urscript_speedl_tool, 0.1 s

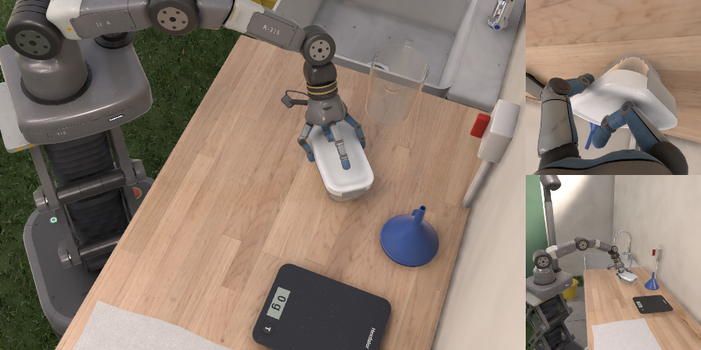R 182 1172 850, 21 87 -45, 96 -9 28, 92, tips 0 -43 123, -20 0 75, 0 62 124, -95 0 109. Camera 1224, 3 83 56, 100 -3 0

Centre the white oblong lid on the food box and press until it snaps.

speedl(in_tool([0.000, 0.000, 0.000, 0.00, 0.00, 0.00]), a=5)
rq_move(74)
set_thumb([0.000, -0.161, 0.013])
set_index([0.000, 0.000, 0.000])
set_middle([0.000, 0.154, -0.012])
set_ring([0.000, 0.000, 0.000])
